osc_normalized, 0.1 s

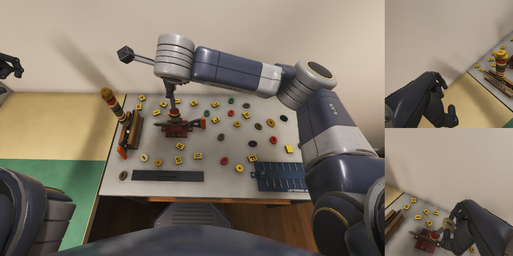R 468 76 1019, 2 17 -99, 99 -11 0, 12, tips 18 27 107, 18 65 108, 6 45 63, -10 42 56, -22 42 51. L 419 499 1079, -1 -9 -100, -98 18 0, 26, tips 16 -19 107, 16 -75 108, 6 -44 74, -10 -40 66, -21 -39 59. Base. Head 1 60. Camera 99 3 1413, 50 1 -87, 2 -100 0

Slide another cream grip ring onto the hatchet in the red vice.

[0.001, 0.002, -0.038, 0.041, -0.013, -0.001, 1.00, 0.000, 0.000, 0.000, 0.000, 0.000, 0.000, 0.000, 0.000, 0.000, 0.000, 0.000, 0.000, 0.000, 0.000, 0.000, 0.000, 0.000, 0.000, 0.000, 0.000, 0.000, 0.47, 0.000, 0.000, 0.000, 0.000, 0.000, 0.000, 0.000, 0.000, 0.000, 0.000, 0.000, 0.000, 0.000, 0.000, 0.000, 0.000, 0.000, 0.000, 0.000, 0.000]
